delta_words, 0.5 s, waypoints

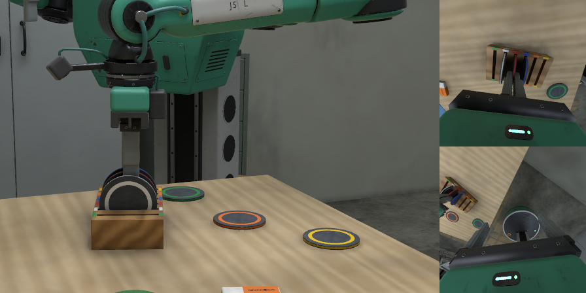R -334 40 1131, 0 100 0, -89 0 45, 110. L -112 243 942, 0 100 0, -9 0 100, 4. Camera 322, 0 21 98, 100 -2 0

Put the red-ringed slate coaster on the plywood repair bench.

R right 0 tipaway 0 L up 30 tipaway 0 close 4
